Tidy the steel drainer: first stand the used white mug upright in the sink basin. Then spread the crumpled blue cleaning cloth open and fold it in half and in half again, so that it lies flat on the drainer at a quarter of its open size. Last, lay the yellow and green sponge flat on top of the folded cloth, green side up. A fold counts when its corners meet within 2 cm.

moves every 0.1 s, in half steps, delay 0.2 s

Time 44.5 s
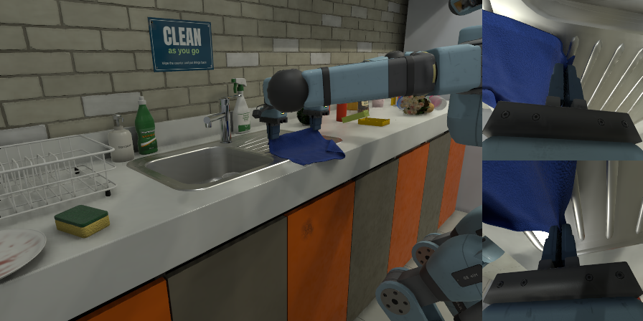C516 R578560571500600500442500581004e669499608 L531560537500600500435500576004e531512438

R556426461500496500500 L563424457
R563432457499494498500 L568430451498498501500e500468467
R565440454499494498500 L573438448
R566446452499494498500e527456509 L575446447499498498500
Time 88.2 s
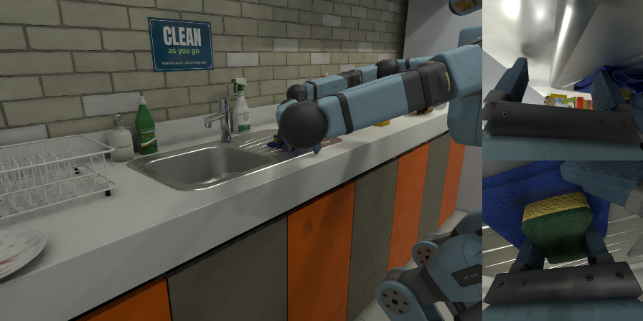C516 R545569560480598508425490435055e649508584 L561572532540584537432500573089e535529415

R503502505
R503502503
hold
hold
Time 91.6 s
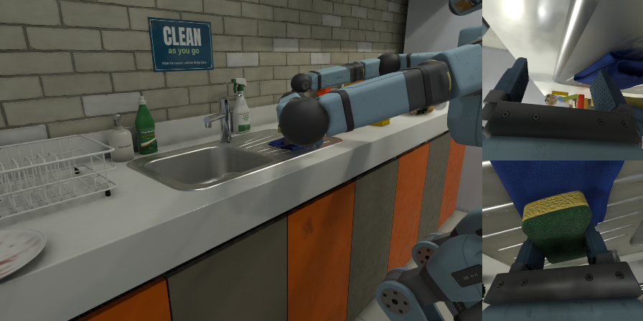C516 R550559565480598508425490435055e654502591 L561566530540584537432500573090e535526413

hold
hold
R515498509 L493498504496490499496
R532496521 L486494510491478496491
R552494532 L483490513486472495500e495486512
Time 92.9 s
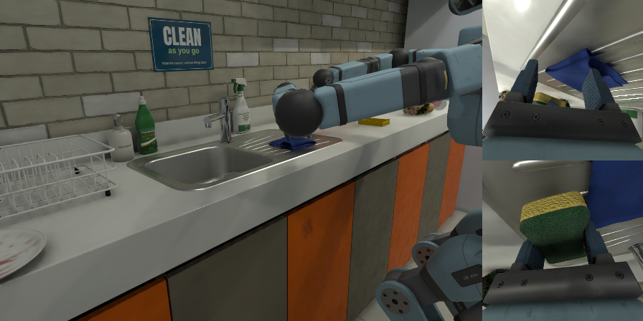C516 R577556581480598508425490435055e677496615 L553561535530589535408517536065e533522419

R571490543 L480498518486470495500
R569492544 L482502519486468495500
R566494541 L480504520486468495495e496492526
R554494531 L481504522486470495500e497492528
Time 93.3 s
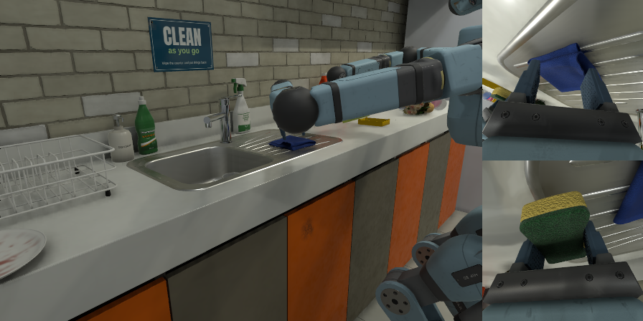C516 R593554590480598508425490435055e694494624 L549560539526591532403523511060e532522424

R535496522 L481504522486470495497e498494532
R517498510 L481510522484470494500
L481512523484470494497
L482512525486468495500
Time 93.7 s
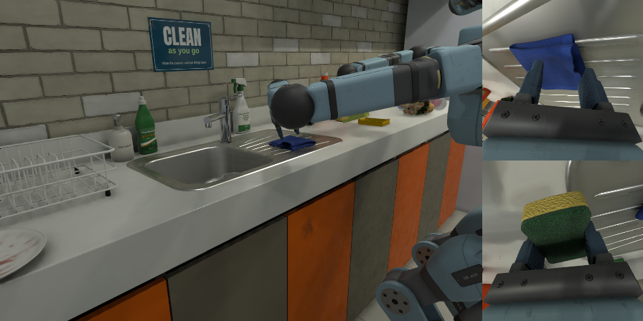C516 R604553597480598508425490435055e706493629 L545561543522594527405527485052e532520431

L482510525487468497497
L481510523486470495500
L481512523486470495500
L483512521486474495500
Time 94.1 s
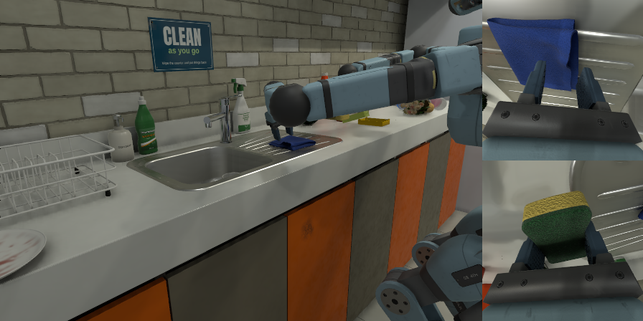C516 R605553598480598508425490435055e707493630 L540563549520595522413528460046e532521439

L488508518489478497500
L494504510
L497502503500496500500
L500500500
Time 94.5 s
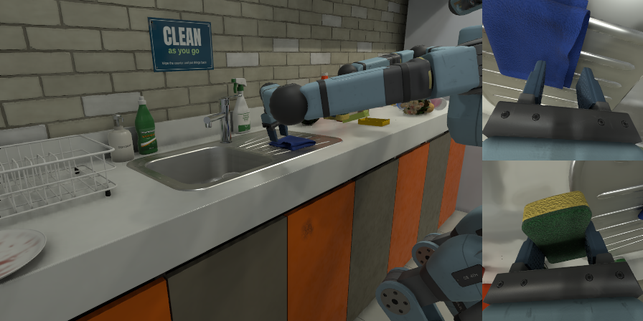C516 R605553598480598508425490435055e707493630 L537566553520597516424526441046e532521446

L500500500500500500500
L500502500
L500514500
L500526500
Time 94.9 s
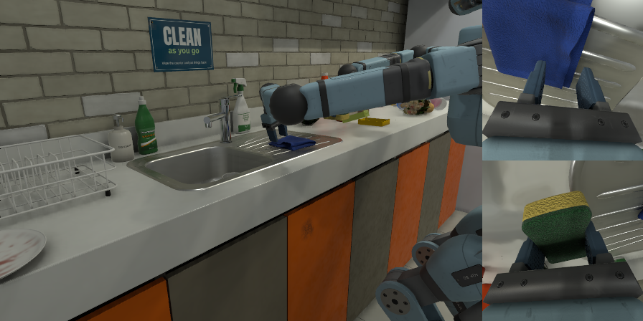C516 R605553598480598508425490435055e707493630 L537566554520597516425526439046e533521446

L501530502e501504504
L501524502
L500516500
L502512499
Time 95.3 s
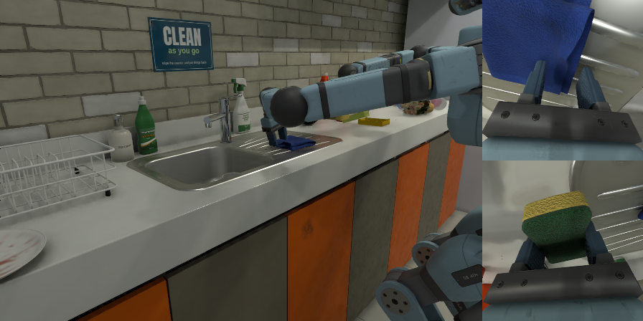C516 R605553598480598508425490435055e707493630 L537571554520597516425526439046e533522447

hold
L500504500
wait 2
L502504501505500495490
L505504503508500490486
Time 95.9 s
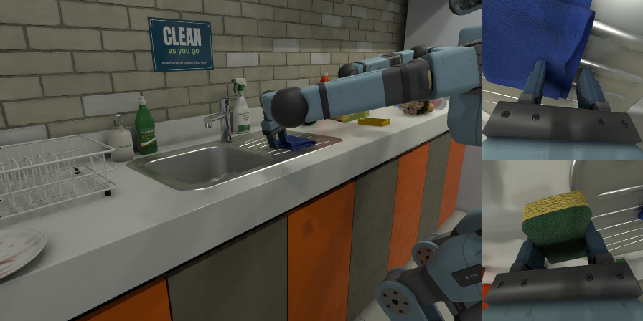C516 R605553598480598508425490435055e707493630 L537573554520597516425525439045e533523447

L507504504
L506500507500500500492
L506500507495500505500
L505496505490500511494
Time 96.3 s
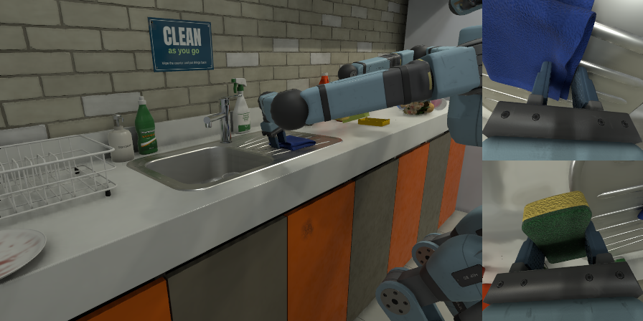C516 R605553598480598508425490435055e707493630 L537573554524595519426530440032e533524446

L505494503491500513500
L503496503493500512494
L505498503494500508500
L505498505493500506494
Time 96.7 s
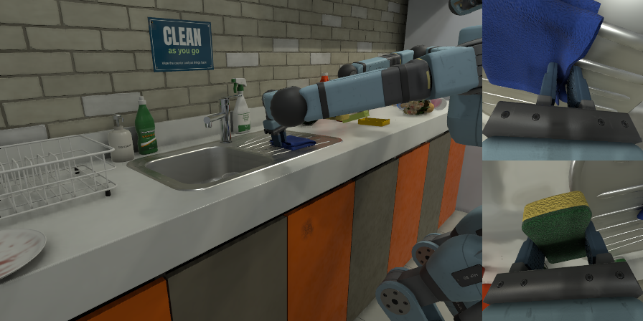C516 R605553598480598508425490435055e707493630 L539572555517598514424522439018e533522449

L505498505497500503494
L505500505
hold
L502502501
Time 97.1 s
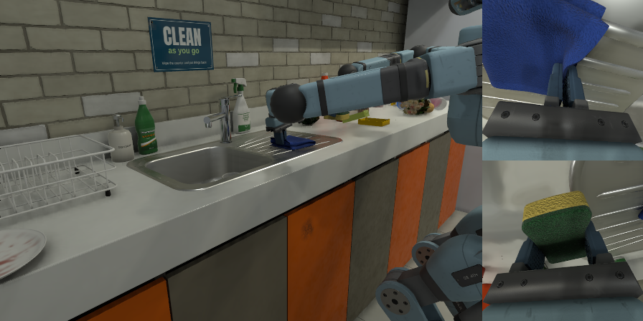C516 R605553598480598508425490435055e707493630 L540572556513599510423516438006e533521452

L502500501500500500490
hold
hold
hold
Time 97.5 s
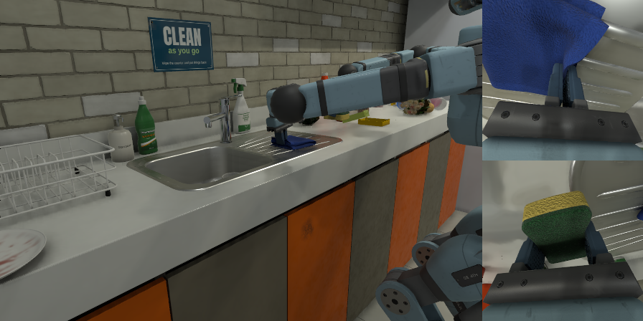C516 R605553598480598508425490435055e707493630 L540572557513599510423516438005e534521452

L503486503
L506470507
L513460511499500502500
L519460516495500505500
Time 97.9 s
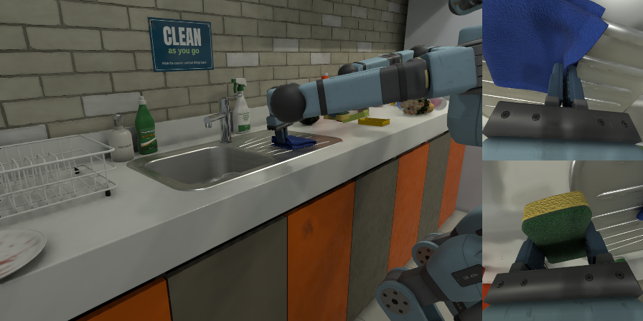C516 R605553598480598508425490435055e707493630 L541569557513599510423516438005e533521453

L519464516495500505500
L516472514497500505500
L508486508
Le500488506
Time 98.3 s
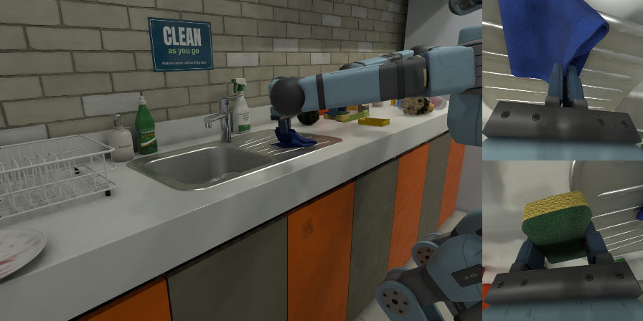C516 R605553598480598508425490435055e707493630 L544561560509599507423512438005e534517457

hold
hold
hold
L492514494
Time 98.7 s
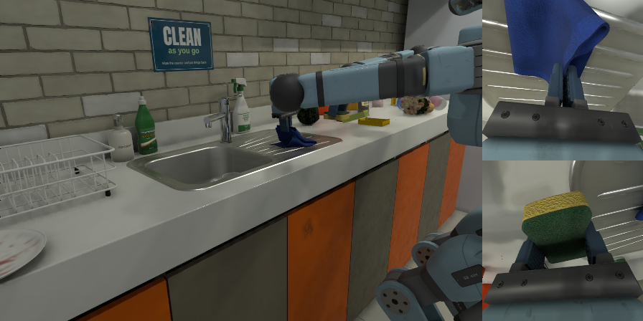C516 R605553598480598508425490435055e707493630 L545560561508599507423511438005e534515458

L486528487
L483538484
L481542484499500502500
L487536489
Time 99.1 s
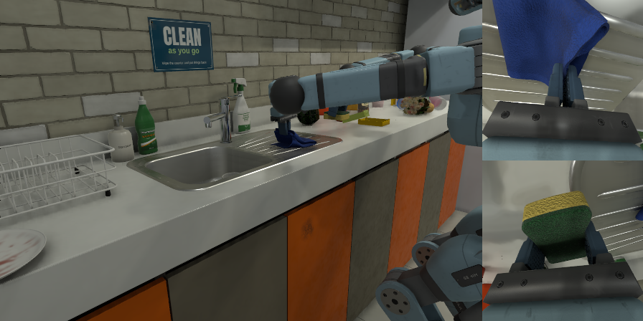C516 R605553598480598508425490435055e707493630 L543564559509599507423511438005e534516457

L492528494499500502510
L495514497497500503508
L498504499497500503514
L497500497
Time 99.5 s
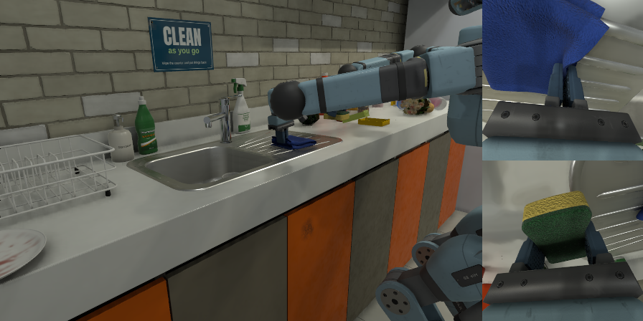C516 R605553598480598508425490435055e707493630 L541571557507600506422509437005e534519455

L497500497
L495500495
L495500497
L498500499
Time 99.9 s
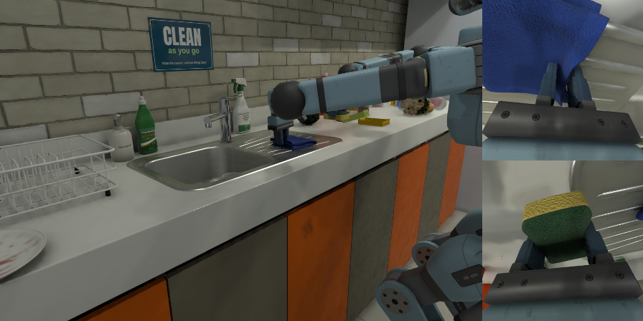C516 R605553598480598508425490435055e707493630 L540572556506600504422507437019e534519455

hold
L499500498
hold
hold
hold
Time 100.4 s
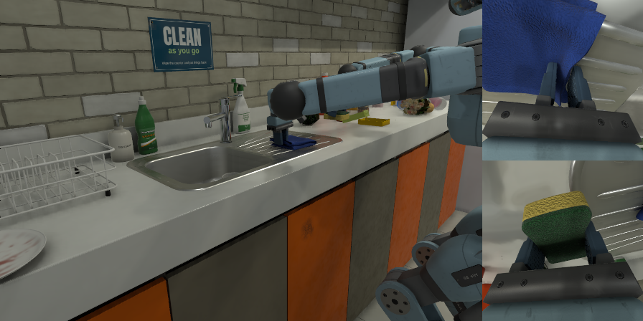C516 R605553598480598508425490435055e707493630 L539572556506600504422507437019e534519454

L500484500500500500514
L497466497500500500525
L488458487
L478464473500502500509
L470476462500504500500
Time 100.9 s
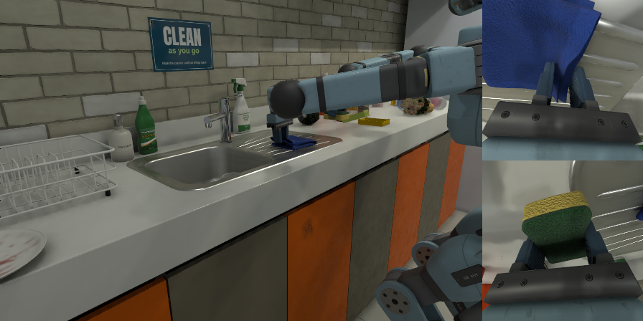C516 R605553598480598508425490435055e707493630 L539568556506600505422507437036e533518454

L467488459502508499506e493488456
L472498466508518498500e494494454
L480504472511528495505
L485510475511532495500
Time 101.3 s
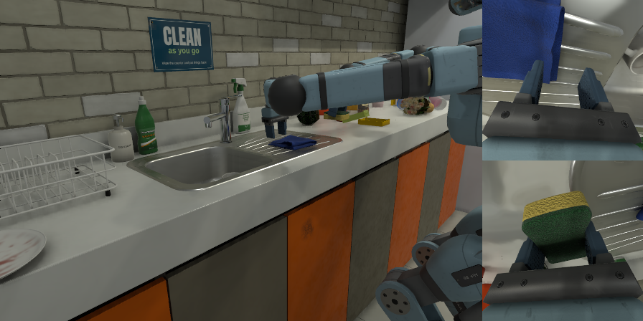C516 R605553598480598508425490435055e707493630 L533562548506600505420508440051e532515446

L486510477511532495504
L486510479509528496500
L490508484507522496500
L494504491505512497500
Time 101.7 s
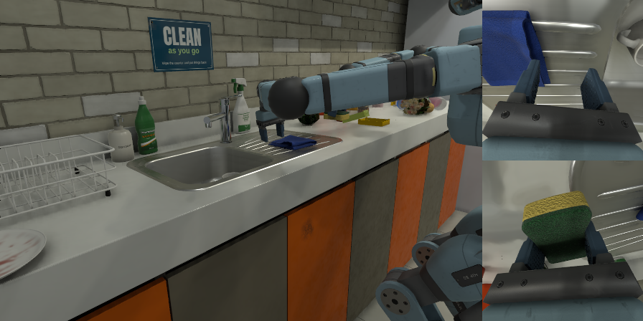C516 R605553598480598508425490435055e707493630 L529564542511599512409515461060e531517437

hold
hold
hold
L506500515498492499500
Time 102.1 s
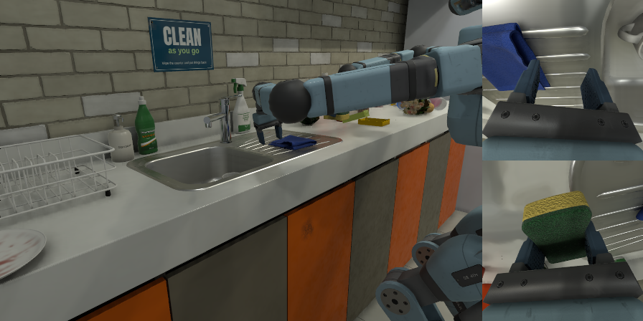C516 R605553598480598508425490435055e707493630 L528565540515598514406519471060e531518434

L514502529498484494500
L519502542498478492500
L521502550497472490500e503502545
L522502554497470488500e504500548
